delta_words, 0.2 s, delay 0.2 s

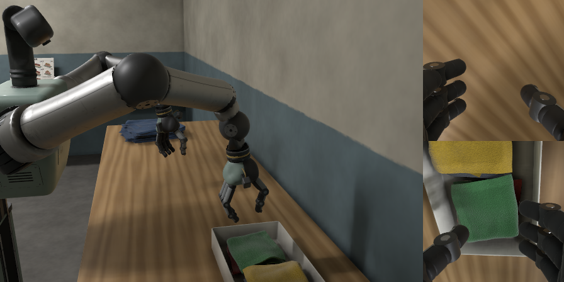R 90 476 943, 15 99 3, -97 15 -18, 50, tips 0 -34 145, 23 33 147, 0 34 146, -23 34 147. L -139 475 1434, 24 97 4, 80 -17 -57, 55, tips 0 37 145, 23 -35 146, 0 -36 146, -23 -36 147. Base. Camera 674, 0 29 96, 100 0 0

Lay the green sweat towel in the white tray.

R right 16 up 37 near 59 tipright 1 open 30t500485500i500514500m500514500r500514500 L right 0 open 1t500501500i500500500m500500500r500500500 B500500500
